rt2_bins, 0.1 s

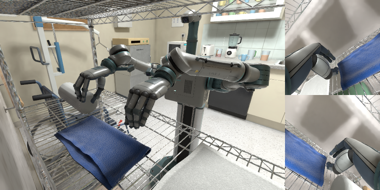R 712 -147 1071, 41 -5 -91, 90 -10 42, 25, tips 15 27 122, 21 68 123, 4 67 123, -12 68 119, -28 70 108. L 737 80 1071, 42 -6 -91, -90 10 -42, 25, tips 15 -27 122, 21 -68 123, 4 -68 123, -12 -68 119, -28 -71 108. Camera 1005 289 1284, -76 -52 -38, -56 83 -1

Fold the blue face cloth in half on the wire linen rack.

0 114 130 129 129 133 128 187 128 128 128 128 128 128 128 128 128 128 128 128 128 128 128 114 130 129 128 132 128 185 128 128 128 128 128 128 128 128 128 128 128 128 128 128 128
